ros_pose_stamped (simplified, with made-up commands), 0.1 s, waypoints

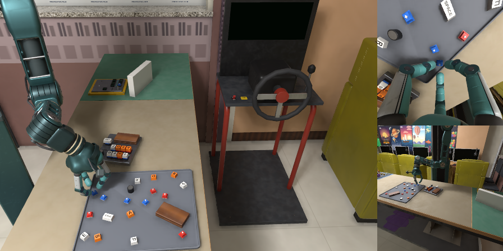R 73 -308 843, 0 0 -100, -91 41 0, 23, tips 0 -20 152, 17 10 153, -17 10 152. Base. Camera -61 -949 1495, 50 64 -58, 79 -62 1
pose: {position: {x: 0.0735, y: -0.3084, z: 0.8426}, orientation: {x: 0.545, y: -0.838, z: 0.001, w: 0.000}}
gripper: {position: 0.0228}
thumb: {thumb_x: 0.0000, thumb_y: -0.0197, thumb_z: 0.1523}
index: {index_x: 0.0171, index_y: 0.0099, index_z: 0.1526}
middle: {middle_x: -0.0170, middle_y: 0.0098, middle_z: 0.1521}
base: {forward: 0.0000, left: 0.0000, turn_left: 0.000}

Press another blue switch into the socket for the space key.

pose: {position: {x: 0.0747, y: -0.3052, z: 0.8378}, orientation: {x: 0.504, y: -0.864, z: 0.001, w: 0.000}}
gripper: {position: 0.0229}
index: {index_x: 0.0168, index_y: 0.0103, index_z: 0.1518}
middle: {middle_x: -0.0168, middle_y: 0.0103, middle_z: 0.1521}
base: {forward: 0.0010, left: 0.0000, turn_left: 0.000}
